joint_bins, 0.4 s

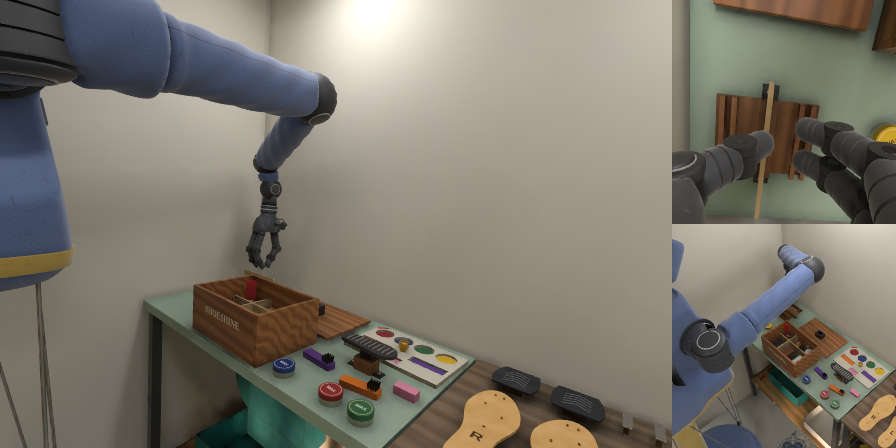R joints 96 2 -114 73 -70 16 -18, 830 125 125, -7 0 -100, -100 1 7, 17, tips 0 -20 176, 15 19 177, -15 19 178. Torso joints 777. Base. Camera -37 -796 421, 81 58 -11, 58 -81 7

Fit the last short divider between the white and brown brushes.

124 121 128 110 128 131 131 27 128 128 128 128 128 128 128 128 128 128 128 128 128
